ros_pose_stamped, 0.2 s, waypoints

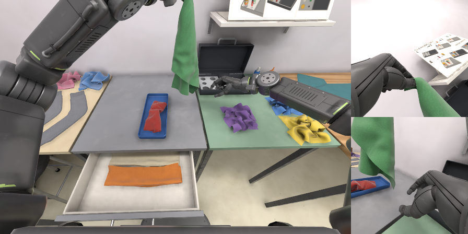R 601 -181 910, 1 64 -77, 83 42 36, 17, tips 13 19 104, 12 60 105, 5 36 62, -9 34 55, -18 33 50. L 595 -22 1236, 66 -49 -57, -52 23 -82, 0, tips 14 -36 105, 13 -46 106, 5 -38 52, -9 -36 47, -18 -35 43. Base. Head 0 49. Camera 132 -1 1269, 66 0 -75, 0 -100 0
right_pose: {position: {x: 0.6008, y: -0.1810, z: 0.9100}, orientation: {x: -0.447, y: -0.827, z: -0.301, w: 0.158}}
right_gripper: {position: 0.0166}
right_thumb: {thumb_x: 0.0126, thumb_y: 0.0189, thumb_z: 0.1042}
right_index: {index_x: 0.0123, index_y: 0.0599, index_z: 0.1055}
right_middle: {middle_x: 0.0051, middle_y: 0.0363, middle_z: 0.0622}
right_ring: {ring_x: -0.0086, ring_y: 0.0343, ring_z: 0.0551}
right_little: {little_x: -0.0183, little_y: 0.0329, little_z: 0.0500}
left_pose: {position: {x: 0.5951, y: -0.0221, z: 1.2355}, orientation: {x: -0.446, y: 0.764, z: -0.428, w: 0.184}}
left_gripper: {position: 0.0000}
left_thumb: {thumb_x: 0.0145, thumb_y: -0.0358, thumb_z: 0.1055}
left_index: {index_x: 0.0135, index_y: -0.0462, index_z: 0.1063}
left_middle: {middle_x: 0.0055, middle_y: -0.0379, middle_z: 0.0523}
left_ring: {ring_x: -0.0085, ring_y: -0.0362, ring_z: 0.0471}
left_little: {little_x: -0.0184, little_y: -0.0352, little_z: 0.0430}
base: {forward: 0.0000, left: 0.0000, turn_left: 0.000}
head: {pan: 0.001, tilt: 0.852}

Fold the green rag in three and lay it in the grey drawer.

right_pose: {position: {x: 0.6055, y: -0.1782, z: 0.9056}, orientation: {x: -0.476, y: -0.774, z: -0.350, w: 0.227}}
right_gripper: {position: 0.0171}
right_thumb: {thumb_x: 0.0125, thumb_y: 0.0194, thumb_z: 0.1042}
right_index: {index_x: 0.0121, index_y: 0.0595, index_z: 0.1055}
right_middle: {middle_x: 0.0047, middle_y: 0.0366, middle_z: 0.0629}
right_ring: {ring_x: -0.0087, ring_y: 0.0345, ring_z: 0.0552}
right_little: {little_x: -0.0178, little_y: 0.0333, little_z: 0.0499}
left_pose: {position: {x: 0.5947, y: -0.0215, z: 1.2351}, orientation: {x: -0.448, y: 0.767, z: -0.424, w: 0.179}}
left_gripper: {position: 0.0001}
left_thumb: {thumb_x: 0.0140, thumb_y: -0.0550, thumb_z: 0.0978}
left_index: {index_x: 0.0173, index_y: -0.0252, index_z: 0.0975}
left_middle: {middle_x: 0.0055, middle_y: -0.0379, middle_z: 0.0522}
left_ring: {ring_x: -0.0090, ring_y: -0.0357, ring_z: 0.0467}
left_little: {little_x: -0.0181, little_y: -0.0351, little_z: 0.0429}
base: {forward: -0.0003, left: 0.0001, turn_left: 0.000}
